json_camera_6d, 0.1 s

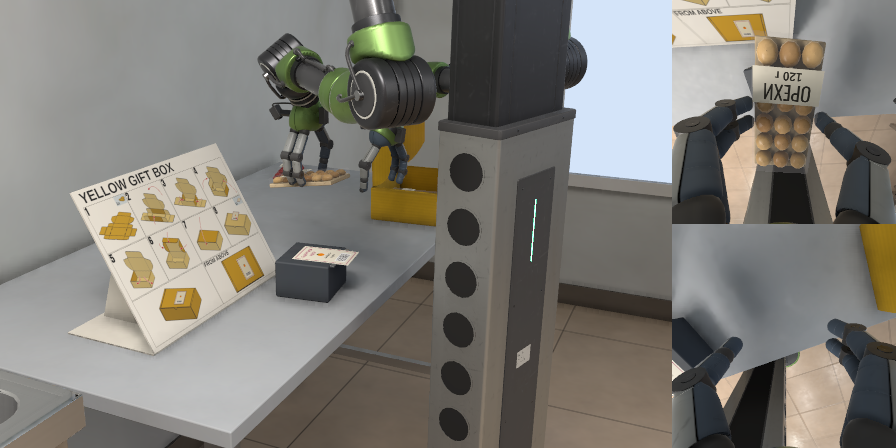R 99 -97 1803, -10 91 40, 68 -23 70, 93, tips 0 -56 145, 12 55 147, -12 55 146. L -52 -100 1577, 0 95 32, 56 -27 78, 65, tips 0 42 145, 12 -40 147, -12 -40 147. Base. Camera 632, 0 -95 -31
{"right": {"position": [0.099, -0.097, 1.803], "rotation": [-0.727, -0.340, 0.597, 0.679, -0.228, 0.698], "gripper": 0.093, "thumb": [0.000, -0.056, 0.145], "index": [0.012, 0.055, 0.147], "middle": [-0.012, 0.055, 0.146]}, "left": {"position": [-0.052, -0.100, 1.577], "rotation": [-0.826, -0.177, 0.535, 0.563, -0.265, 0.783], "gripper": 0.065, "thumb": [0.000, 0.042, 0.145], "index": [0.012, -0.040, 0.147], "middle": [-0.012, -0.040, 0.147]}, "base": [0.000, 0.000, 0.000]}

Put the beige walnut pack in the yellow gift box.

{"right": {"position": [0.100, -0.097, 1.803], "rotation": [-0.727, -0.340, 0.597, 0.679, -0.226, 0.699], "gripper": 0.094, "thumb": [0.000, -0.056, 0.145], "index": [0.012, 0.055, 0.147], "middle": [-0.012, 0.055, 0.146]}, "left": {"position": [-0.050, -0.100, 1.577], "rotation": [-0.826, -0.178, 0.534, 0.563, -0.263, 0.783], "gripper": 0.050, "thumb": [0.000, 0.029, 0.143], "index": [0.012, -0.029, 0.145], "middle": [-0.012, -0.027, 0.145]}, "base": [-0.006, -0.051, 0.029]}
